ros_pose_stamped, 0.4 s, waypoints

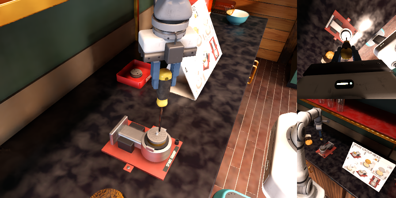R 479 245 1198, 3 -3 -100, -71 -70 0, 31. Base. Camera 319 640 1506, 34 -68 -65, -88 -47 2
pose: {position: {x: 0.4793, y: 0.2449, z: 1.1980}, orientation: {x: 0.922, y: -0.388, z: 0.019, w: 0.007}}
gripper: {position: 0.0312}
base: {forward: 0.0000, left: 0.0000, turn_left: 0.000}

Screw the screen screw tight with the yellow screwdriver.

pose: {position: {x: 0.4793, y: 0.2451, z: 1.1909}, orientation: {x: 0.922, y: -0.385, z: 0.023, w: 0.010}}
gripper: {position: 0.0000}
base: {forward: -0.0002, left: 0.0000, turn_left: 0.000}
